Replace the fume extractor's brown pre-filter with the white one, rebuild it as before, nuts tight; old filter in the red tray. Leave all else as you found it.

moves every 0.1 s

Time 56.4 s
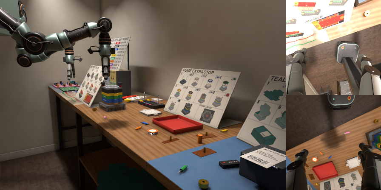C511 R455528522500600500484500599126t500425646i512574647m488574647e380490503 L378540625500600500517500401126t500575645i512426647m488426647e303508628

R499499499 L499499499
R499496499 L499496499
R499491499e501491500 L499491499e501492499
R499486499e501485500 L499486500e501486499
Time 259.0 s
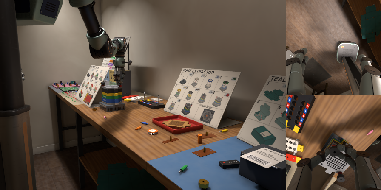C511 R465544599500600500462500408017t500483645i512518646m488518646e451495521 L311535567500600500599500487126t500575645i512426647m488426647e286504496

R500502499
R500506499500503500500
R501505498500523500500
R501501498500545500500
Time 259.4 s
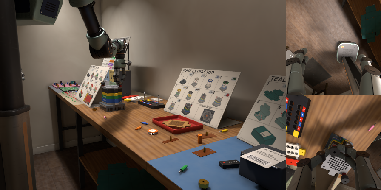C511 R465545599500600500443500418017t500483645i512517646m488518646e451495521 L311535567500600500599500487126t500575645i512426647m488426647e286504496

R501500498500558500500
R500500498500560500500
R500500498500560500500
R500500498500559500500
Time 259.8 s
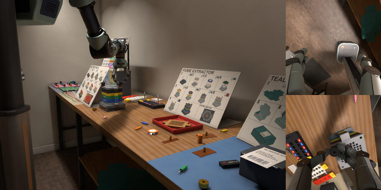C511 R465545599500600500402500478017t500483645i512517646m488518646e451495521 L311535567500600500599500487126t500575645i512426647m488426647e286504496

R500500498500559500500
R500500498500560500500
R500500499500561500500
R499500499500559500500
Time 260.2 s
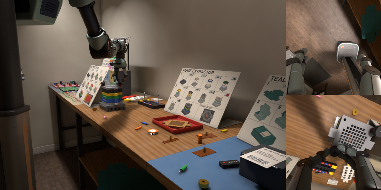C511 R465546598500600500427500568017t500483645i512517646m488518646e451496520 L311535567500600500599500487126t500575645i512426647m488426647e286504496

R499500499500559499500
R499500499500559499500
R499500499500560500500
R500500500501559500500
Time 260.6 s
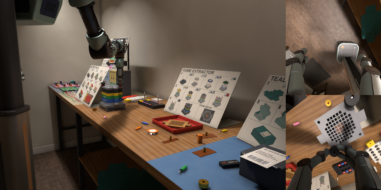C511 R464546598500600500502500600017t500483645i512517646m488518646e451496520 L311535567500600500599500487126t500575645i512426647m488426647e286504496

R500500500500561500500
R500500500500560500500
R500500500500561500500
R500500500500560500500
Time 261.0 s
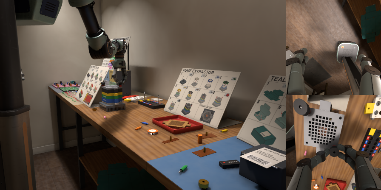C511 R464546598500600500578500563017t500483645i512517646m488518646e451496520 L311535567500600500599500487126t500575645i512426647m488426647e286504496

R500500500500559500500
R500500500500559500500
R501500500500560500500
R501500500500559500500
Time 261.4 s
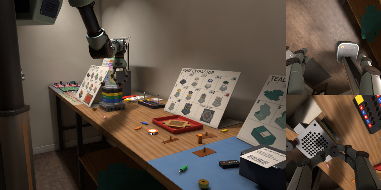C511 R464546599500600500600500494017t500483645i512517646m488518646e451496521 L311535567500600500599500487126t500575645i512426647m488426647e286504496

R501501500500560499500
R501501500500561499500
R501500499500561500500t500511496i500493497m500492498
R501500499500559500500t500505498i500497499m500497499
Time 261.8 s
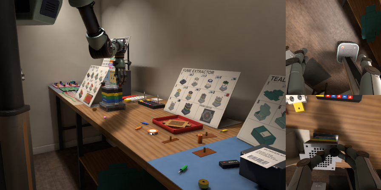C511 R464546599500600500552500415018t500483645i512517646m488518646e451495521 L311535567500600500599500487126t500575645i512426647m488426647e286504496

R501501499500558500500t500499500i500501500m500501500
R501500499500526500500t500498500i500502500m500502500
R500500498500480500500t500497500i500503500m500502500
R499499498500450500500i500502500m500502500
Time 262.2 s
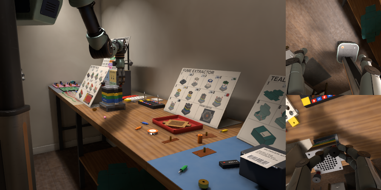C511 R464546599500600500541500409023t500480645i512520646m488520646e451495521 L311535567500600500599500487126t500575645i512426647m488426647e286504496

R499499498500441500500m500501500
R499498499500440500500t500499500
R499498498500441500500t500499500i500501500
R500499498500441500500t500499500
